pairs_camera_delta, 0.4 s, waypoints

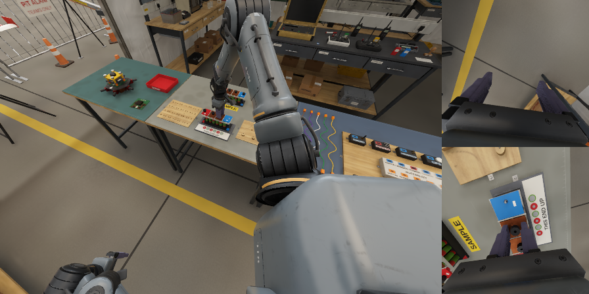R -4 -196 882, 0 57 82, -51 71 -49, 26. L -375 455 530, 0 57 82, -8 82 -57, 94. Base. Head -85 55. Camera 715, 0 -57 -82

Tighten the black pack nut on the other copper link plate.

R: position x=+0 y=+0 z=+1 rotation rx=+0.0 ry=-21.8 rz=-31.5 | L: position x=+0 y=+0 z=+0 | base forward=+0 left=+0 turn_left=+0.0 | head pan=+0.1 tilt=+0.0
